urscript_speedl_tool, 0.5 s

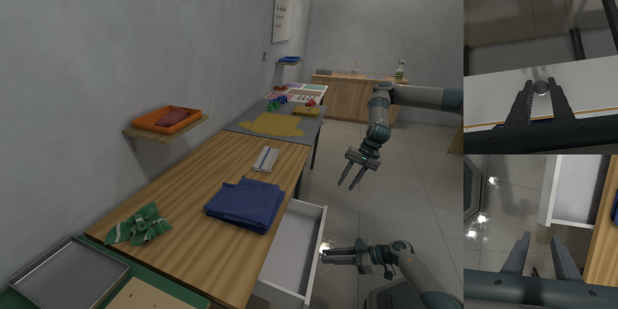R 505 631 869, -30 95 -2, -88 -27 40, 39. L 368 810 637, -78 50 37, -43 0 -90, 29. Base. Camera 1479, 0 48 88, 100 1 0

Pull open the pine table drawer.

speedl(in_tool([0.000, 0.000, 0.000, 0.00, 0.00, 0.00]), a=5) # right
rq_move(178) # right
speedl(in_tool([0.010, 0.001, -0.017, 0.00, 0.00, 0.00]), a=5) # left
rq_move(218) # left
set_base([0.000, 0.000, 0.000])
